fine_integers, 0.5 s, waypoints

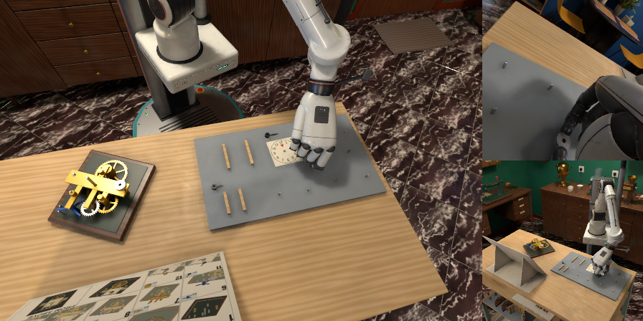R 677 107 10, 0 0 -100, 80 -60 0, 8, tips 25 45 154, 25 85 156, 9 64 92, -14 59 82, -31 59 74. Base. Camera 870 -300 661, -38 30 -87, 55 83 5
67702,10664,952,28084,14057,23,848,2459,4453,15413,2535,8499,15590,938,6363,9187,-1440,5939,8213,-3081,5879,7403,0,0,0

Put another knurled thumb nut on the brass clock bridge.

67655,10473,3196,28087,14055,11,0,2503,4749,15294,2630,8166,15489,940,6376,9189,-1469,5978,8213,-3031,5877,7378,-1,-1,-1
